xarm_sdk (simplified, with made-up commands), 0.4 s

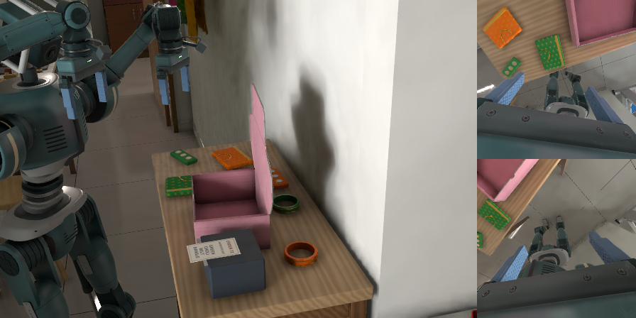R 322 -143 385, 0 0 -100, 0 -100 0, 110. L 378 175 314, 0 0 -100, 0 -100 0, 110. Base. Camera 1131 -1145 801, -36 83 -42, 93 38 -5
right.set_servo_cartesian([322.4, -142.6, 384.8, -180.0, 0.0, 0.0])
right.set_gripper_position(850)
left.set_servo_cartesian([378.1, 174.6, 314.2, 180.0, 0.0, 0.0])
left.set_gripper_position(850)
base.move(0.0, 0.0, 0.0)

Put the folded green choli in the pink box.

right.set_servo_cartesian([332.0, -76.6, 324.0, -179.9, 0.0, 5.9])
left.set_servo_cartesian([354.9, 213.0, 264.8, 180.1, 1.7, -4.5])
left.set_gripper_position(580)
base.move(0.0, -0.1, 0.0)
